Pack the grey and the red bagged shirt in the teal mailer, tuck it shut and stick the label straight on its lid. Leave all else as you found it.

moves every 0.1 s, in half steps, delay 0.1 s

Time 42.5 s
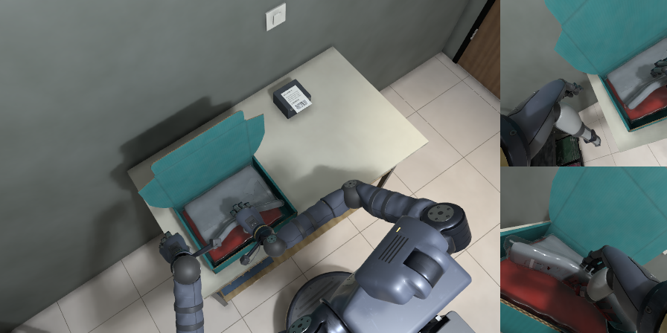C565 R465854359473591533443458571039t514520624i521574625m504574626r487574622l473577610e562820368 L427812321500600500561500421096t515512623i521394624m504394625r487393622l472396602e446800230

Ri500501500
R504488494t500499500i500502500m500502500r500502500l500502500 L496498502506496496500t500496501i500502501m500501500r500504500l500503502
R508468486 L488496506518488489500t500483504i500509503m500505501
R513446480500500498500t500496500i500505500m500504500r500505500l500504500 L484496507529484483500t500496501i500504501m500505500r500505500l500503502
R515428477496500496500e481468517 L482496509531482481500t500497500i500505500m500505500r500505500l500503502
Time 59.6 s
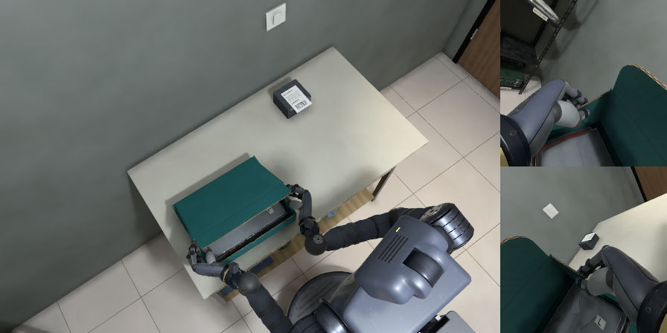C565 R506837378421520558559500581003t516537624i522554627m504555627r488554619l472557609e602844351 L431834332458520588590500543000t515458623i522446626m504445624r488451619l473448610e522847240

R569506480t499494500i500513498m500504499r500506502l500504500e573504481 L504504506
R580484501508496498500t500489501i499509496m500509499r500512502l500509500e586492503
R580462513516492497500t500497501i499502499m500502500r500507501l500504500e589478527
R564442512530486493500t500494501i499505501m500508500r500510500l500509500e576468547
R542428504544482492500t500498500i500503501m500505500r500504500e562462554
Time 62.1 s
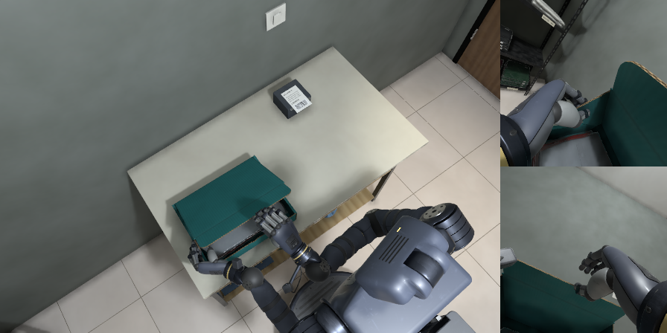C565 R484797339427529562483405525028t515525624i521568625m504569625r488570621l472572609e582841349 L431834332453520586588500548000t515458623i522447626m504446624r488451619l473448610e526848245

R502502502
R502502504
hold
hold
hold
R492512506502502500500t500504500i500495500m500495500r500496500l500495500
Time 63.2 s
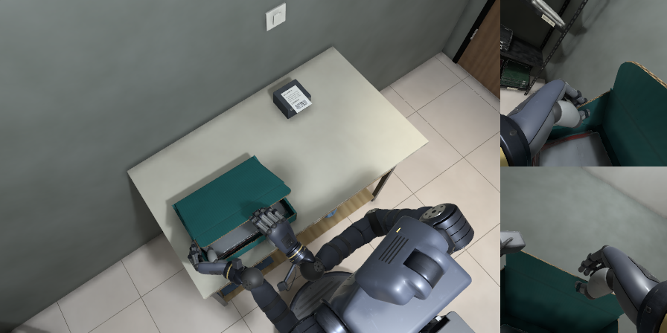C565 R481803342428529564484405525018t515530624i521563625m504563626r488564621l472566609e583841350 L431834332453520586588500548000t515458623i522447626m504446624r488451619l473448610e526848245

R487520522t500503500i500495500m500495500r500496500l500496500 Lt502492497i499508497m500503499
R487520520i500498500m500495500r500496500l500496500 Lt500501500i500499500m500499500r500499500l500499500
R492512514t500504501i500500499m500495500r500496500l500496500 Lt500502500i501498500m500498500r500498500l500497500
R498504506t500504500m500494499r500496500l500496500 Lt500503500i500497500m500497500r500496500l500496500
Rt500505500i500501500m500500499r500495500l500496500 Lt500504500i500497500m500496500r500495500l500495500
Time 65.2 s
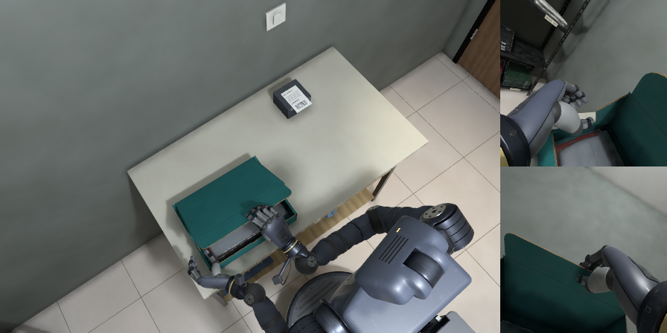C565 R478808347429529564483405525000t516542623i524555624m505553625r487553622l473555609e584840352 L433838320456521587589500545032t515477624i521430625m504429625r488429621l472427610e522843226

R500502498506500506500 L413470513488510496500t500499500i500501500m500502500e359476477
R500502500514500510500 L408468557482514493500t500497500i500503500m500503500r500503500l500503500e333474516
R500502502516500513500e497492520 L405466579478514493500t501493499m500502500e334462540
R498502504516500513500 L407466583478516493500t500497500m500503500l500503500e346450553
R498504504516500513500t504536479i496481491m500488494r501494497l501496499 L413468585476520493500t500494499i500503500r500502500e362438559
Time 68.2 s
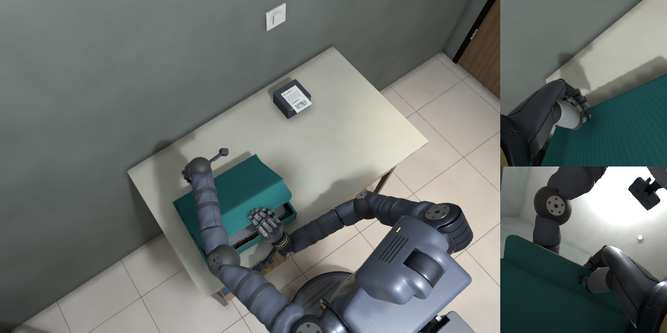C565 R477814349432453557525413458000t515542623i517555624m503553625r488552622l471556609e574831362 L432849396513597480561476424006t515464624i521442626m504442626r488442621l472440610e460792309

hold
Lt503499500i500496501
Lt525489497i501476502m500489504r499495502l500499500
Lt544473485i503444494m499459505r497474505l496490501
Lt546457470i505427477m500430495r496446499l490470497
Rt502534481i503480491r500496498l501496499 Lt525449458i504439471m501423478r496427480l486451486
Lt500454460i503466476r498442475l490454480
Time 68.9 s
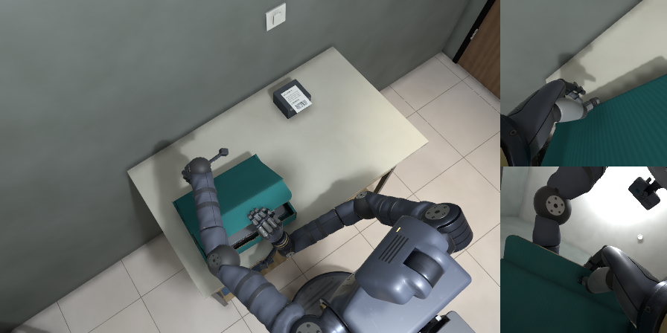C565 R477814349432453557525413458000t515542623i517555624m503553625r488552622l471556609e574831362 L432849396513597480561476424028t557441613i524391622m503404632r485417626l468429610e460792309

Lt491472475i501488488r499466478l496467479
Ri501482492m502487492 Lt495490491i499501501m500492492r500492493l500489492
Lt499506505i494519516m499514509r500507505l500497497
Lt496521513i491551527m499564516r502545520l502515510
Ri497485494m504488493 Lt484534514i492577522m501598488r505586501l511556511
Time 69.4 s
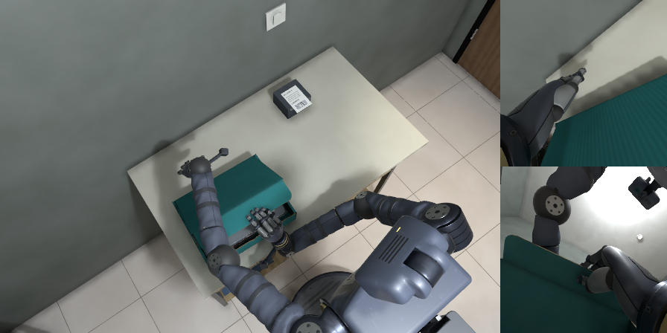C565 R477814349432453557525413458000t515541624i523555625m501552625r487552621l472556609e574831362 L432849396513597480561476424025t560399576i525364606m504354609r483362604l459382590e460792309

Lt471543504i497569509m502585461r506588465l518576483
Lt469538495i499541499m503543455r505556447l515561461
Lt477525495l511526462
Lt487514497i500503499m500502492r501502485
Ri497484493m496487492 Lt495503496i500503499m500501494r500500495l501500494
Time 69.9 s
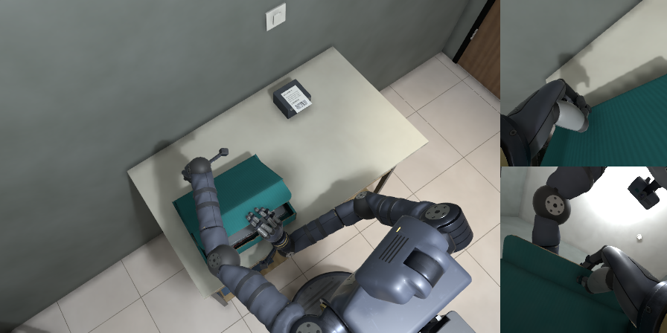C565 R477814349432453557525413458000t516541624i523555625m509552625r487552621l473556609e574831362 L432849396513597480561476424000t527450585i516445626m506456580r490460571l477461566e460792309

L502506498t498502497m500500495r500500498l500500496
L506514496500502500500t499502497i500505499
L508520496500504500500t499502499
L510522496
L508518496498502500500
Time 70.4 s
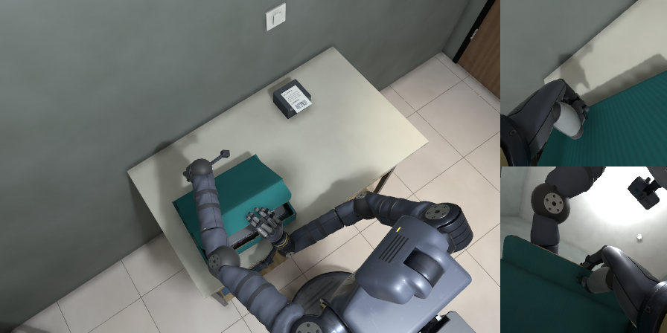C565 R477814349432453557525413458000t516541624i523555625m509552625r487552621l473556609e574831362 L433851395513597480560476423000t521456580i517451625m506456574r490460566l478461560e460793308

L504508498
Ri497484492m497486491l501495499 L502504500
Li500498501
hold
R498502502t502535481m502489493r501496498 L502504496
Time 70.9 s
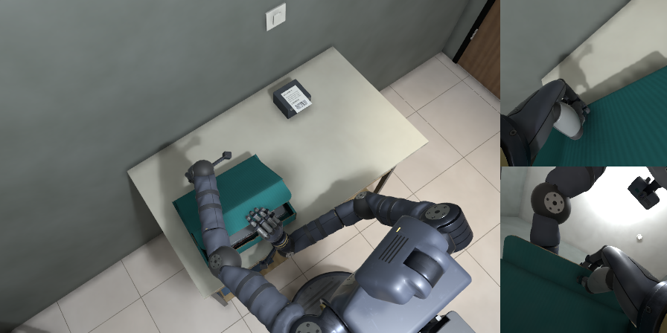C565 R477814349432453557525413458000t516541624i524555625m502552625r487552621l472556609e574831362 L434853395513597479559475423000t521456580i517454624m506456574r490460566l478461560e461794308

R494510508500504504500 L502508496
R492518512500506502500 L502512494i499498501
R489522516498504502500
R489524518496502500500t502533482i496483492m504487492r502494498l502495498 L500516496
R489524520494502498500 Li500501500
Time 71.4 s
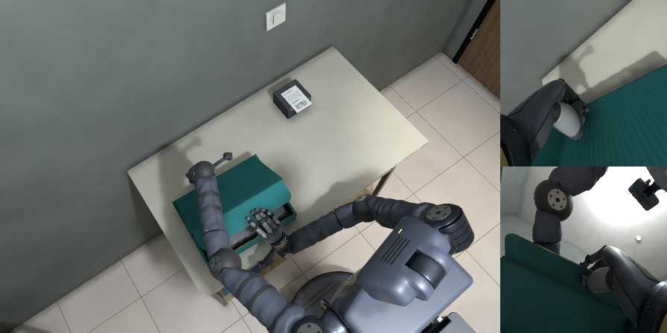C565 R477816349434452558525413458000t515543623i524555625m501553625r487553622l472556610e572832360 L435853394512597480559476423000t521456580i517450625m506456574r490460566l478461560e460795308

R487522522492502496500t501518492i498491496m503491496r501496498l501497499 L500518496
R487522524492500496500t501502499i501499500m500499500r499499499l500501500 Li500501500
R489524522488500494500t501499500i502503501m499501500r499501499l500503501 Li500502499
R491528516478500487500t501498500i502504501m499502500r500502500l500504500 Li500503499
R494532512471500483500t500500499i501502500m500499499r501499500l500502500
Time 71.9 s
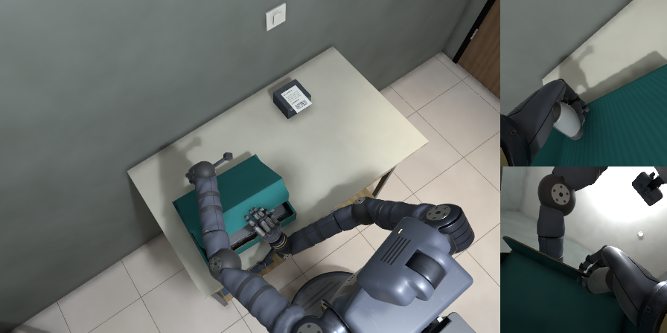C565 R476820351433458561522410462000t515541624i523556625m500556625r486556622l472556609e572833358 L435853395512597480559477423000t521456580i517450625m506456574r490460566l478461560e460795307

R496532512471500483500t500499500i501501500m501498499r501499499l500502500
R498532508469502481500t500493500i500507500m501503498r501503498l499510500
R500536506463502477500t501483500i499516501m502510498r501509498l499516500
R502536502459500475500t501490500i498509501m504500497r501503497l501508500 L500520496i500503499
R504532498459498475500t501485499i498512500m503505497r502507497l501511500
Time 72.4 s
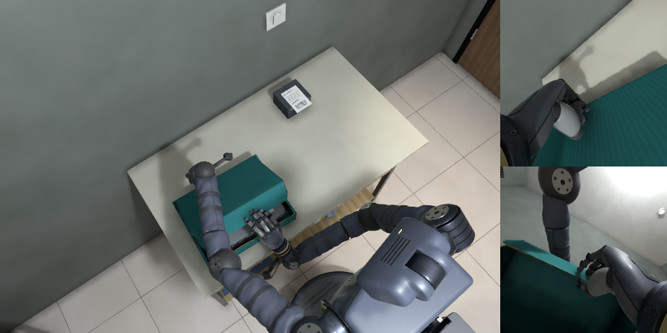C565 R476827350429486569508401488020t515531624i524564625m500570626r486569623l471566610e578838354 L435853394512597480559477423000t521456580i517451625m506456574r490460566l478461560e460795307

R506532494461498475500t500495500i498505500m503500498l502505500 Li500502499
R506532492465500477500t500493500i499508499m504505498r502507498l501509500 Li500502499
R506534490467500479500i499503500m504503500r501505499e521512481
R504534490469500481500 L502516494
R504534490473498483500r500499501 L502516494i500502499
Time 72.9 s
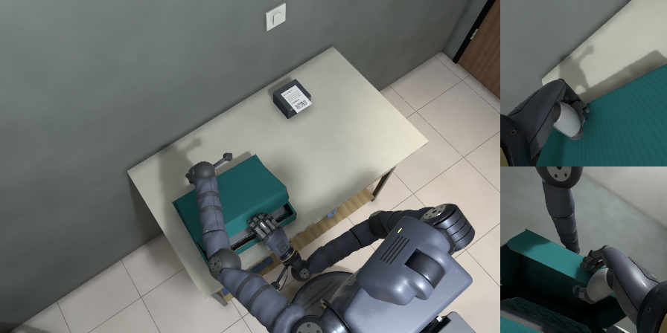C565 R478835347430523567488403521045t515518624i521577625m505578623r489581619l473578610e586842348 L434854394512597480559477423000t521456580i517453624m506456574r490460566l478461560e460795307

R504536492477498485500m501499501r500498501 L502516494
R502538494482500487500m499499501r499497501 L502516494
R500540496484500489500m498499501r499496502 L502516494i500501499
R500540498484498489500m497499501r499496502 L502516494
R502540500484498489500r499496502
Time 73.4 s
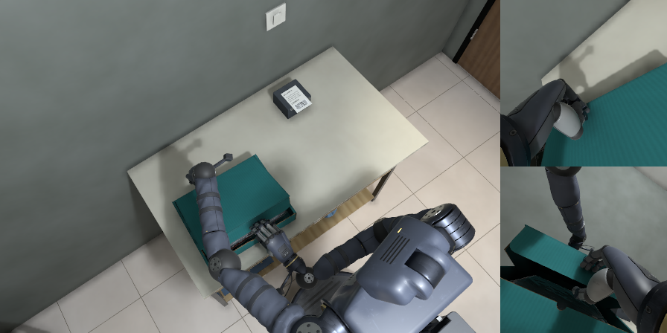C565 R481844343433542561478410538045t515517624i521577626m506577624r488580619l473579610e590845342 L435854394512597480559477423000t521456581i517453624m506456574r490460566l478461560e460796307

R502534502486498492500r499498502 L502516494
Rm499501501r499500503
R498510508496500496500r499502502 L502516494
Rm499502502 L502516492
Rr500504501
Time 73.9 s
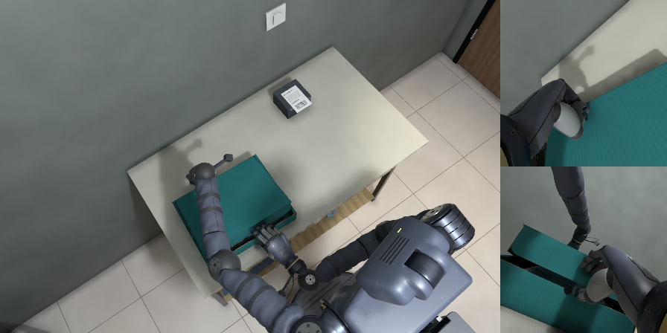C565 R482849341435550557473415544044t515517624i521577626m504575625r488574622l473579610e591845340 L435855394512597480559477423000t521456581i517453624m506456574r490460566l478461560e460796307

Rm499503501r500505501 L502518492i500500499
R496514510r500506501
R498528506496500498500m499504501 L502520492i500499500
R498540504r500506501 Li500498500
R498542504496500496500 L502522492
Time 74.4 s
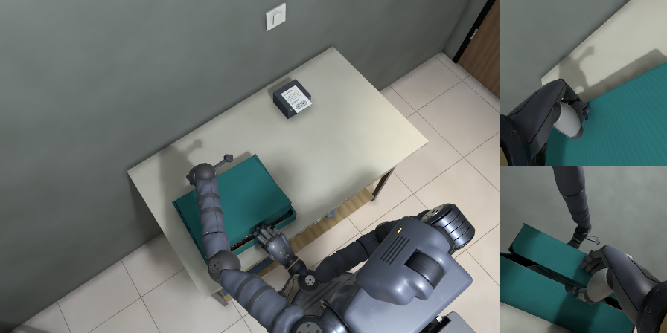C565 R482851341435551557473415545045t515517624i521577626m504576625r488576622l473579610e592846340 L435855394512597480559477423000t521456581i517453624m506456574r490460566l478461560e459796306

R498544504494500496500m500503501 L502522492i499497500
R498544506m500503501r499505500 L504522490i499497500
R502534500r499504500 Li499496501
R511514484e506502496 L502522492i499496501
R527496477t500503500i500498500m500499500r500499500l500499500 L506508486
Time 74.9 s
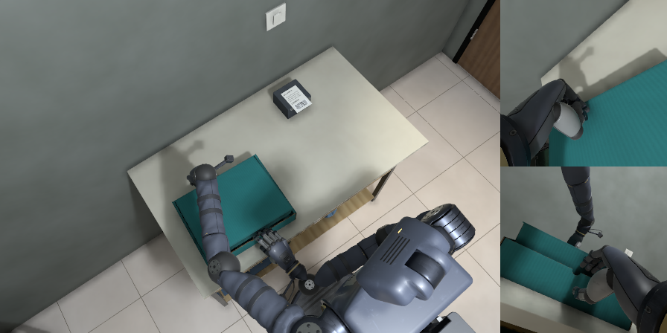C565 R483861339436552557473416547045t515517624i521577626m504578626r488579622l473579610e592846337 L435855393512597480559477423000t521456581i517452625m506456574r490460566l478461560e459797305

R547484486t500507500i500496500m500496499r500497500 L517476471498502500500i499494501
R564474504t501516498i500491499m501493498r500493499l500496500 L532452453502506500500
R577466529t500501500i500498500m500496499r500497500l500500499 L546442438508512502500i500498500
R586466547t500502500i500497500r500494500l500495500e584488555 L563454426510518504500i500501500e453508406
R588466557t500508498i500494499m500496499r500496500e586480559 L571468420512524504500
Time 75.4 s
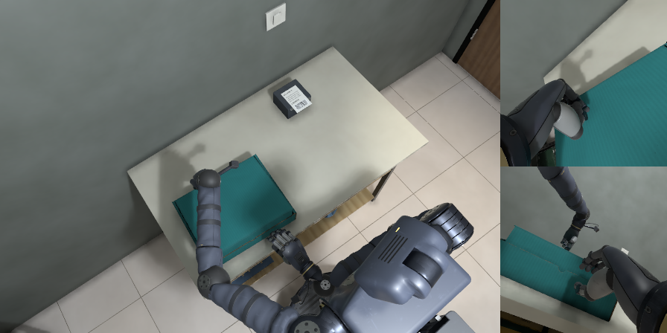C565 R497855338436554556471417548029t516527623i521570625m504573625r487575622l473577609e605847341 L441847384510598482556480419000t521456580i517451625m506456574r490460566l478461560e451799293

R584466561t500501500i500497500m500496500r500494500l500495500e584472557 L575476419514526504500
R582468563r500497500l500496500e582466555 L575478417514526504500
R576472569502502500500t500502500i500498500m500500501r500497500l500497500e578460555 L573482419514526503500
R565480578504504498500t500498501i500499500m500499500e568454552 L569492422514526503500
R551486590504506498500t500505499i500497499l500499500e558450552 L554512438510520502500
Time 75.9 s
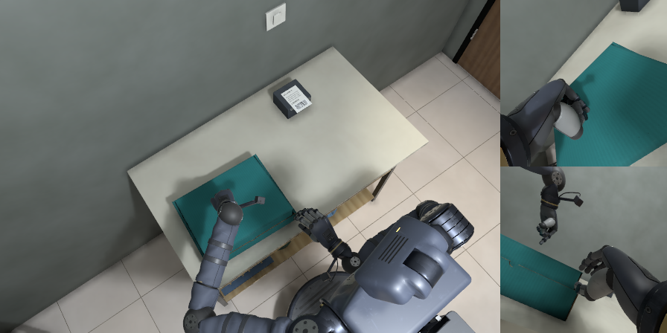C565 R520846355437554556471417547026t515527624i521568625m504570625r487569622l472571609e628838357 L461840363502600494536494407000t521456580i517452625m506456574r490460566l478461560e443801267

R541494598506506498500t501514496i500492498m500494499e546450550 L531540463
R534498603506506500500t500499500i500501500m500501500l500499500e540450545 L515558483
R532500605506506500500t500501500i500499500m500499500e537450541 L506560490500502500500
R534500603506506498500t499490503i500505502m500501501e533450535 L504558492
R534498599508506498500e529452531 L502554494
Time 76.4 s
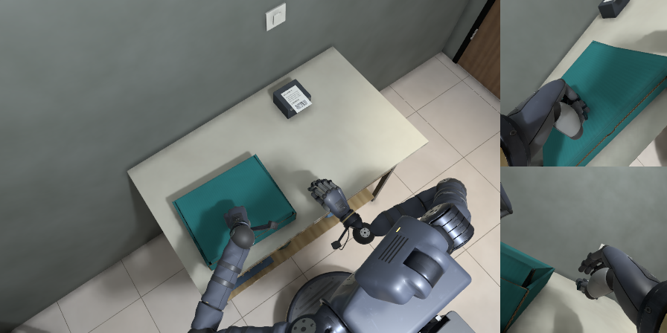C565 R532844383440551561473415545019t516532623i521564624m504568625r487568622l472570609e642824370 L469850353500600499527499404000t521456581i517453624m506456574r490460566l478461560e444805255

R532498599508508498500r500499500e525456527 L502542496
R532498601506508498500m500499500e521460523 L500522498
R532500603506506498500e519462521
R532500603506506498500e515464519
R530498603506506498500e509470516
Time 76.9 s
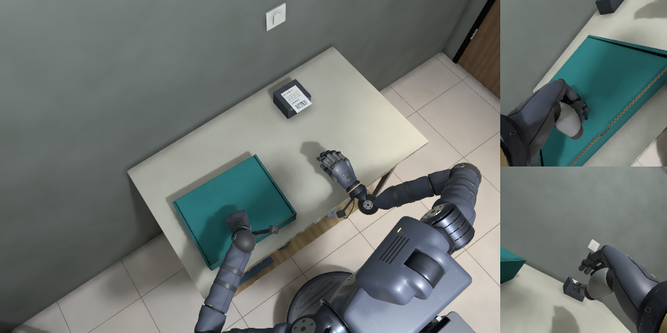C565 R542844411445548568474412541025t515527624i521567626m504567625r487567622l472569609e649812378 L469857353499600500527500404000t521456581i517453624m506456574r490460566l478461560e446808254

R528500603506506498500e503476514 Li500498501
R522502605506506500500e496486514
R512506605504506500500e483496515
R498510606502504498500 Li499497501
R486512606502502498500
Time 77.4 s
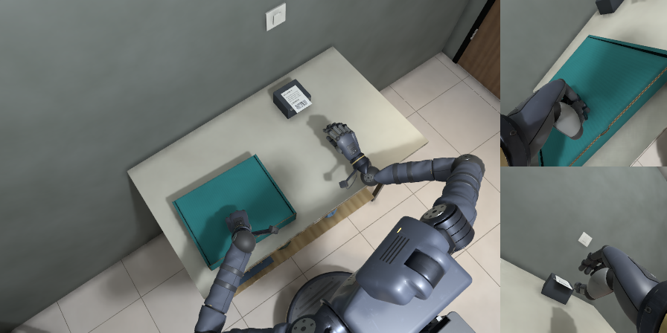C565 R549844440449544573476410537025t515527624i521567626m504567625r487567622l472569609e648806382 L469857353499600500527500404000t521456581i518453624m506456574r490460566l478461560e446808254

R476516603
R466518601
R469516581 Li499496501
R483510539
hold
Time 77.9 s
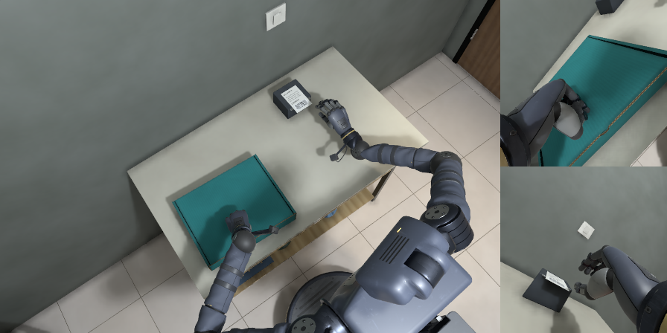C565 R543848468449544574475410536025t515527624i521567626m504567625r487567622l472569609e634811387 L469857353499600500527500404000t521456581i517453624m506456574r490460566l478461560e446808254

hold
hold
Li499495502
Li499494502
R496502502
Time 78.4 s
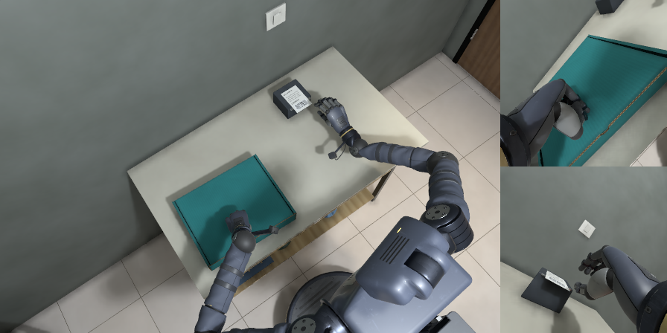C565 R543848468450544574475410536025t515527624i521567626m504567625r487567622l472569609e633811387 L469857353499600500527500404000t521456581i517453624m506456574r490460566l478461560e446808254

hold
hold
hold
R490526514t500501500i500499500m500499500r500499500l500498500 L500480498
R481550523t500503500i500497500m500497500r500497500l500497500 L496448500498502498500
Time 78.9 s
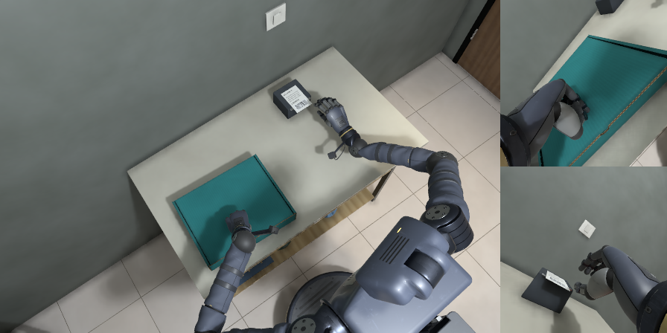C565 R542849469450544574475410536025t515527624i521567626m504567625r487567622l472569609e632812387 L469857352500600499527499404000t521456581i517451625m506456574r490460566l478461560e446808254

R477556527t501505499i500496499m500499500 L480434509500512500500i500501500
R477548529t500503500i500496500m500497500r500497500l500496500 L466448511498524500500i501504499
R477530527t500504500i500495500m500495500r500495500l500495500 L458468512500532500500
R479512529i500496500r500495500l500494500 L453486514500534500500
R479504531t500504500i500494500m500495500r500495500l500494500 L453494516500534500500
